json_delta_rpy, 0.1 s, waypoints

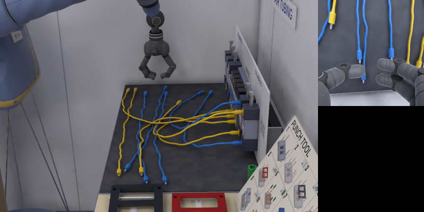R 666 206 81, 1 3 -100, -99 14 -1, 20, tips 0 -22 158, 15 20 160, -15 21 160. Base. Camera 774 -1792 821, -5 91 -40, 100 4 -3

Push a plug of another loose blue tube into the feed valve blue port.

{"arm": {"position": {"x": 6.2, "y": 19.4, "z": -12.7}, "rotation": {"roll": 0.4, "pitch": 0.0, "yaw": -3.5}, "thumb": {"thumb_x": 0.0, "thumb_y": 0.2, "thumb_z": -0.2}, "index": {"index_x": 0.0, "index_y": 0.1, "index_z": -0.1}, "middle": {"middle_x": 0.0, "middle_y": 0.1, "middle_z": -0.1}}, "base": {"forward": -0.2, "left": 0.0, "turn_left": 0.0}}
